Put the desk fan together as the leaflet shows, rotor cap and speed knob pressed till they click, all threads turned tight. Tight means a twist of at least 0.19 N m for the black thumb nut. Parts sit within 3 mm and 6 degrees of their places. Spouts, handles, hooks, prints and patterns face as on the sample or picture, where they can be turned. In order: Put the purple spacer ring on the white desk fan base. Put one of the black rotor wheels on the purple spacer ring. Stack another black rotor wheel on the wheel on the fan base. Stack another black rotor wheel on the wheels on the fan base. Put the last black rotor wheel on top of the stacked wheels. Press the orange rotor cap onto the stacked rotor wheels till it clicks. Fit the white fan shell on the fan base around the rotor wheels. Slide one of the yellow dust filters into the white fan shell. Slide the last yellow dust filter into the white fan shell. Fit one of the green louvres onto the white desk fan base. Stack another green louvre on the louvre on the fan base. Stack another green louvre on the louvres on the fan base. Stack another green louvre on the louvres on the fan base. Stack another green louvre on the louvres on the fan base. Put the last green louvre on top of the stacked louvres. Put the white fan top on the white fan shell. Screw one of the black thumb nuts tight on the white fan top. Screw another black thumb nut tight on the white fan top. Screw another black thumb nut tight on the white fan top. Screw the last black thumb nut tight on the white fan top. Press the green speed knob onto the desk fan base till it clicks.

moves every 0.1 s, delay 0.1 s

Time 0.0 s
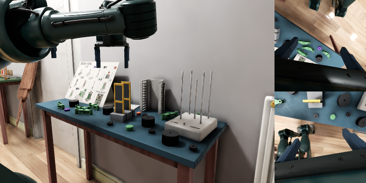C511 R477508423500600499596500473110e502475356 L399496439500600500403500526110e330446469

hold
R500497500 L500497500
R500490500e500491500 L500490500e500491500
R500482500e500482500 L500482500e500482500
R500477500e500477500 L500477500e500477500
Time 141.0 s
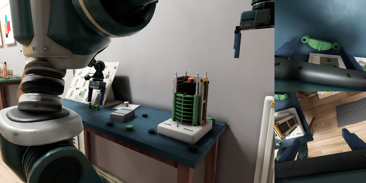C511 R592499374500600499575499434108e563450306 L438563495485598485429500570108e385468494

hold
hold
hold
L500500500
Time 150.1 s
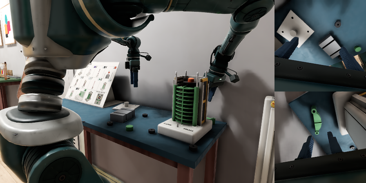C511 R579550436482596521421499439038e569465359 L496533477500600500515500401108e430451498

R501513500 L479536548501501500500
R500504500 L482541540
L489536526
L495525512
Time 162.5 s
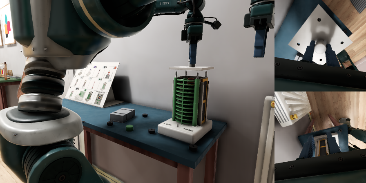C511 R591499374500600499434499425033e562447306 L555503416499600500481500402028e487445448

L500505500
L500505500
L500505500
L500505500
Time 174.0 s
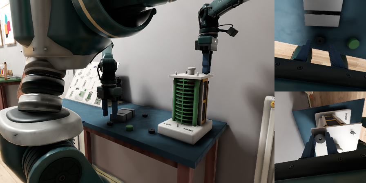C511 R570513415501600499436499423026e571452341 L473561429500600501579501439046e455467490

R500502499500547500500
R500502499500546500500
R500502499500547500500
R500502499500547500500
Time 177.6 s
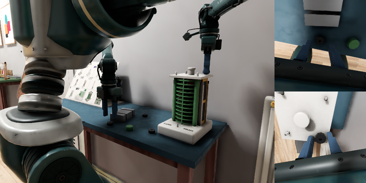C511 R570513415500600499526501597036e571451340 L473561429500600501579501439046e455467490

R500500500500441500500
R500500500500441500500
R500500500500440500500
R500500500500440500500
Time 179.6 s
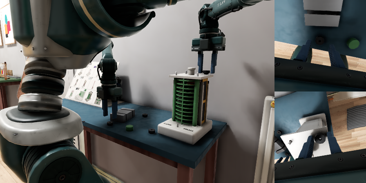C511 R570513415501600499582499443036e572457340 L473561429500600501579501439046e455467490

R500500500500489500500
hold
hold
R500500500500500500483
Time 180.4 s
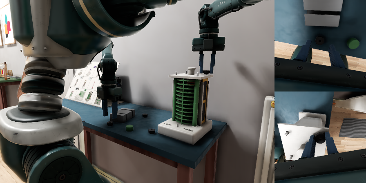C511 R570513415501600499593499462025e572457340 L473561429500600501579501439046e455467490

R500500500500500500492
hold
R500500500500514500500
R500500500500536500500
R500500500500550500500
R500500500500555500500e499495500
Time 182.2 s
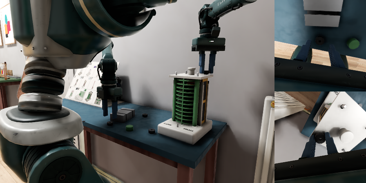C511 R570514415500600499400500500025e571454341 L473561430500600501579501439046e455467490

R500500499500555499500
R500500499500555500500
R500500499500554500500
R500500499500555500500
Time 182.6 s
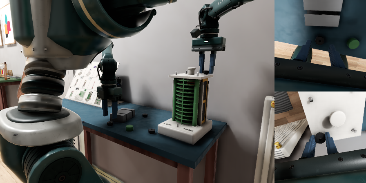C511 R570514415500600499431501572025e571453341 L473561429500600501579501439046e454467490

R499500499500555500500e499494500
R499500499500555500500
R499500499500554500500
R499500499500555500500
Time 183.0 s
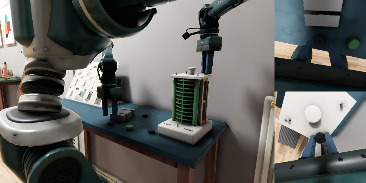C511 R570514415500600499504501600025e571451340 L473561429500600501579501439046e454467490

R499500499500555500500
R499500499500554500500
R499500500500554500500
R499500500500554500500e499494501
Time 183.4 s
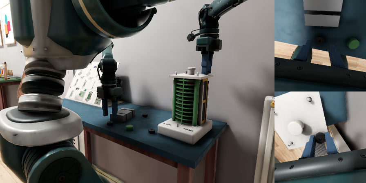C511 R570514415500600499575500566025e571451340 L473561429500600501579501439046e454467490

R500500500500541500500
R500500500500519500500
hold
hold
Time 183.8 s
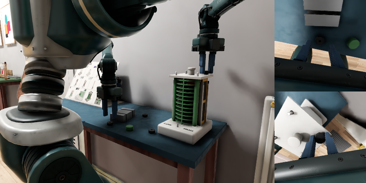C511 R570514415501600499597500525025e570449341 L473561429500600501579501439046e454467490

R500499500500500500510
hold
R500500500
hold
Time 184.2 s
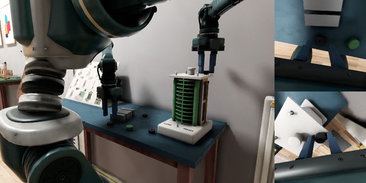C511 R570513415500600499597500525035e570449341 L473561429500600501579501439046e454467490

R500500500500497500500
R500500500500484500500
R500500500500469500500
R500500499500455500500
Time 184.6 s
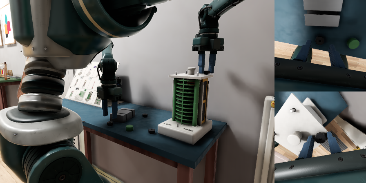C511 R570513415501600499592500540035e571449341 L473561429500600501579501439046e454467490

R500500499500445500500
R500500500500441500500e500501501
R500500500499440500500
R500500500500441500500
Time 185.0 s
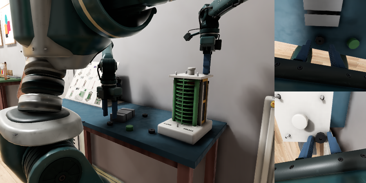C511 R570514415500600499536501593035e571451340 L473561429500600501579501439046e454467490

R500500500500440500500
R500500500500441500500
R500500500500441500500e500500500
R500500500500441500500
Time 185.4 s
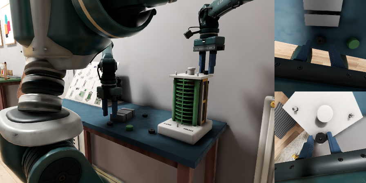C511 R570513415500600498451501587035e571453341 L473561429500600501579501439046e454467490

R500500500500440500500
R500500500500440500500
R501500500500441500500
R500500500500441500500e500500499
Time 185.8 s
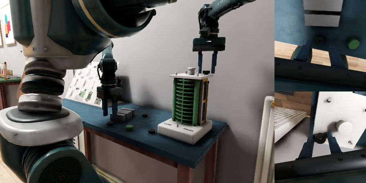C511 R570513414501600499402501518035e571454340 L473561429500600501579501439046e454467490

R500500500500441500500
R500500500500440500500
R500500500500440501500
R500501500500441501500
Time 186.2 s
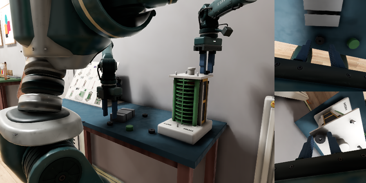C511 R570513415501600499423500436035e571454340 L473561429500600501579501439046e454467490

R500500500500441500500e500500500
R500500500500440500500
R500500501500441500500
R500500501500441500500
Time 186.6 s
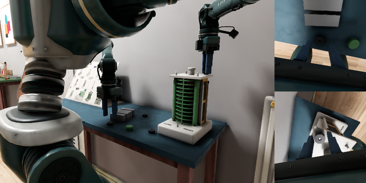C511 R570513415500600499500499400035e572455340 L473561429500600501579501439046e454467490

R500500500500441500500e500500500
R500500500500440500500
R500500500500444500500
R500500500500459500500
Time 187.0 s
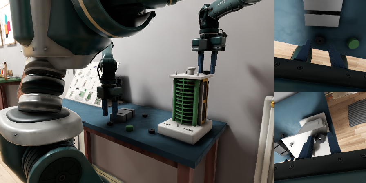C511 R570514415500600499577499436035e572456340 L473561429500600501579501439046e454467490

R500500500500476500500
R500500500500489500500
hold
hold
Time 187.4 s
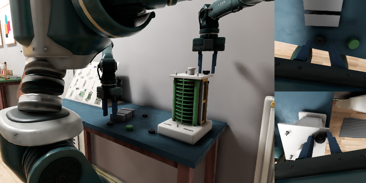C511 R570514415500600499593499463035e572457340 L473561429500600501579501439046e454467490

R500500500500500500483
hold
hold
hold
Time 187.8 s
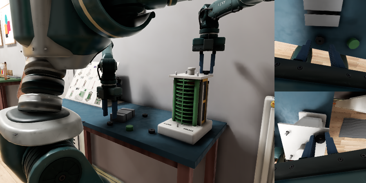C511 R570514415500600499593499463025e572457340 L473561429500600501579501439046e454467490

hold
R500500500500500500493
R500500500500505500504
R500500500500525500500
R500500500500544500500e500496500
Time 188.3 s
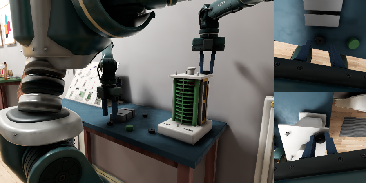C511 R570514415500600499590499457024e572457340 L473561429500600501579501439046e454467490

R500500500500553500500
R500500499500555500500
R500500499500556500500
R500500499500555500500e499495500
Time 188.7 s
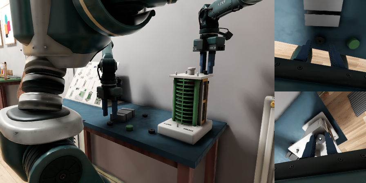C511 R570514415500600499534499406024e572456340 L473561430500600501579501439046e455466490

R500500499500555500500
R500500499500555500500
R500500499500555500500
R500500499500555500500
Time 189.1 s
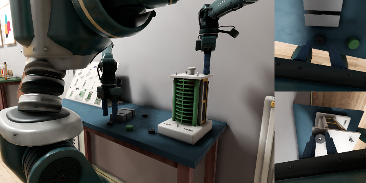C511 R570514415501600499456499410024e571455340 L473561429500600501579501439046e454467490

R500500499500555500500
R500500499500554500500
R500500499500555500500e499494500
R500500499500555500500
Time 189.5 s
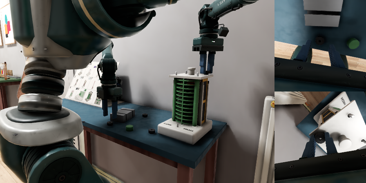C511 R570514415501600499405500470024e571455340 L473561429500600501579501439046e454467490

R500500499500555500500
R500499499500555500500
R500499499500556500500
R500499499500555500500
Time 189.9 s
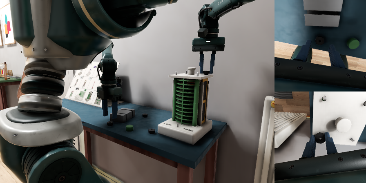C511 R570514415500600499412501548024e571453340 L473561429500600501579501439046e454467490

R500499499500555500500
R500499499500555500500e499493500
R500499499500555500500
R500499499500554500500
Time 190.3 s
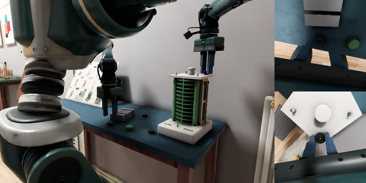C511 R570514415500600499475501597024e571452341 L473561430500600501579501439046e454467490

R500499499500555500500
R500499499500555500500
R500499499500555500500
R500499499500555500500
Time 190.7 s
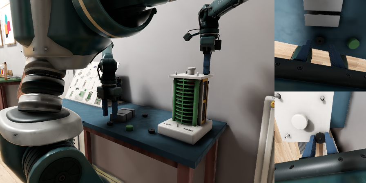C511 R570514415500600499553501585024e571451341 L473561430500600501579501439046e454467490

R500499500500554500500e499494501
R500499500500549500500
R500499500500531500500
hold
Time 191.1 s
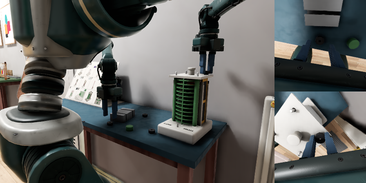C511 R570514415500600499596500528024e571449341 L473561429500600501579501439046e455467490

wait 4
R499498500
hold
hold
R499498500500500500512
hold
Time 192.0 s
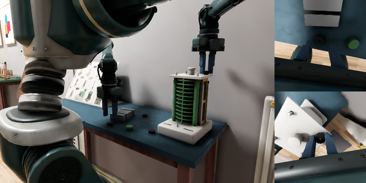C511 R570514415500600499597500524024e571449341 L473561429500600501579501439046e455467490

hold
hold
R501501500500497500500
R500501500500484500500
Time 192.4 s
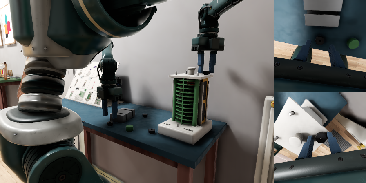C511 R569513415500600499597500524036e570449341 L473561429500600501579501439046e454467490

R500500500500469500500
R500500499500455500500
R500500499500445500500
R500500500500442500500e500500500
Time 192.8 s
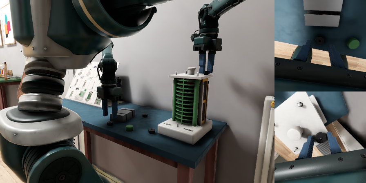C511 R570513415500600499579500562036e571450341 L473561429500600501579501439046e454467490

R500500500500441500500
R500500500500441499500
R500501499500440499500
R500500500500441500500
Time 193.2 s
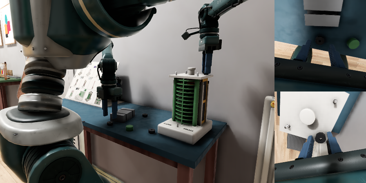C511 R569513415501600499504501600036e571451341 L473561429500600501579501439046e454467490

R500500500500440500500e500501500
R501500500500440500500
R500499500500441500500
R500500500500441500500
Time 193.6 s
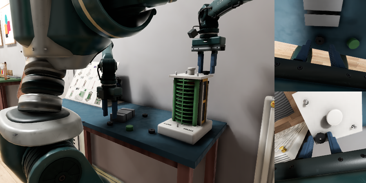C511 R570513415501600499425501567036e571453340 L473561429500600501579501439046e454467490

R500500500500441500500
R501500500500440500500e500500501
R501500500500441500500
R500500500500440500500
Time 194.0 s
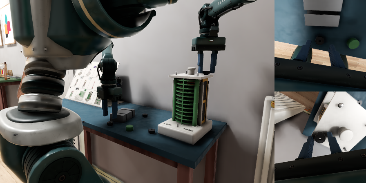C511 R570513414501600499401500486036e571454340 L473561429500600501579501439046e454467490

R500500500500441500500
R500500500499440500500
R500500501500441500500e500500501
R500500501500440500500
